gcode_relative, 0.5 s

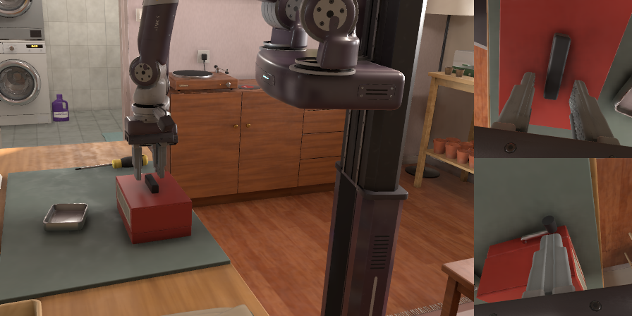R 390 1 911, -6 40 -91, -99 -13 1, 0. L 409 116 959, 0 0 -100, 96 26 0, 40. Base. Camera 352 1134 1331, -13 -94 -31, -99 12 4

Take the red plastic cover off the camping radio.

T1 G91 G1 X0.6 Y7.0 Z-24.1 A0.0 B0.2 C0.1 S0.0
T2 G91 G1 X-0.2 Y0.0 Z-14.1 A0.0 B-0.3 C0.0 S0.0
